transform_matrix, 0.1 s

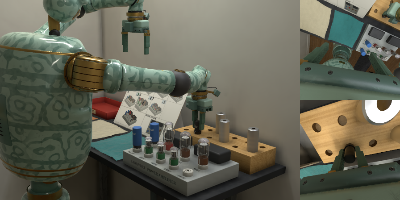R 624 -154 103, 1 0 -100, -1 -100 0, 29. L 443 34 414, 0 0 -100, 14 -99 0, 110. Base. Camera -570 -1339 624, 60 76 -24, 78 -62 0
right matrix: 1.000 -0.013 0.005 0.624 -0.013 -1.000 0.003 -0.154 0.005 -0.003 -1.000 0.103; gripper: 0.029
left matrix: 0.990 0.143 0.005 0.443 0.143 -0.990 -0.003 0.034 0.004 0.004 -1.000 0.414; gripper: 0.110
base: 0.000 0.000 0.000

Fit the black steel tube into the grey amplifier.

right matrix: 1.000 -0.013 0.005 0.624 -0.013 -1.000 0.003 -0.155 0.005 -0.003 -1.000 0.102; gripper: 0.021
